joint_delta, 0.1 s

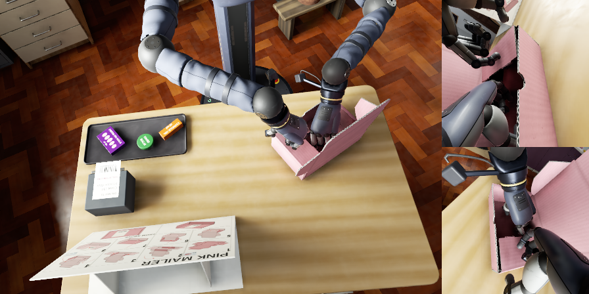R joints 84 23 -89 70 97 -67 -25, 596 -61 81, -12 -22 -97, 32 91 -24, 36, tips 15 11 112, 15 80 113, 6 43 75, -10 40 66, -21 39 60. L joints 51 27 -63 91 36 -61 8, 605 67 0, 20 17 -96, -70 71 -2, 29, tips 14 -16 107, 16 -78 108, 6 -43 75, -10 -40 66, -22 -39 59. Torso joints 704. Camera 1003 -280 943, -45 4 -89, 28 95 -10

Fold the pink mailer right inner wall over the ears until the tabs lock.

R501431487394510446340502t500500500i499504501m500500500r500501499l500500499 L486495490474498521492502t503502503i500500503m500500500r500500500l500500500 T498
